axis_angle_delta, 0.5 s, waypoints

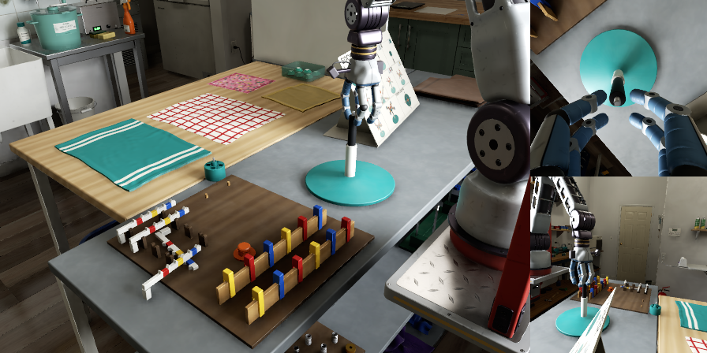R 648 -219 1053, 0 0 -100, 87 -50 -1, 30, tips 18 -23 147, 18 23 146, -18 22 146, -18 -23 147. Base. Camera 77 735 1499, 60 -63 -49, -74 -67 -4

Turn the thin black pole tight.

position: -0.4 0.3 0.0; rotation: 0.00 0.00 -1.00 16.2; gripper: 1.9; thumb: 0.0 0.4 -0.1; index: 0.0 -0.5 0.0; middle: 0.0 -1.2 0.0; ring: 0.0 1.2 0.0
base: 0.0 0.0 0.0
